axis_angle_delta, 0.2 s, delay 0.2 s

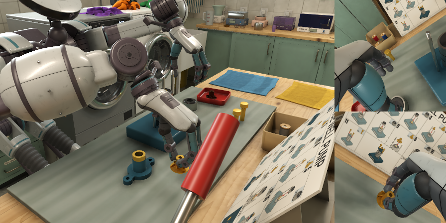R 824 -373 995, 4 0 -100, 97 -23 4, 8, tips 22 45 152, 33 75 154, 8 72 153. L 720 12 1065, 0 0 -100, -97 25 0, 76, tips 21 -10 153, 33 -106 155, 9 -106 155. Camera 989 -890 1374, -32 84 -44, 93 36 1

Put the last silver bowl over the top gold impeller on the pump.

right position: 0.0 0.0 0.0; gripper: 0.0; thumb: 0.0 1.9 -0.7; index: -0.2 -1.1 -0.4; middle: 0.0 -0.9 -0.4
left position: 0.5 4.1 -7.3; rotation: 0.59 0.81 0.05 0.1; gripper: 7.6; thumb: 0.0 0.1 0.0; index: 0.0 -0.1 0.0; middle: 0.0 0.0 0.0
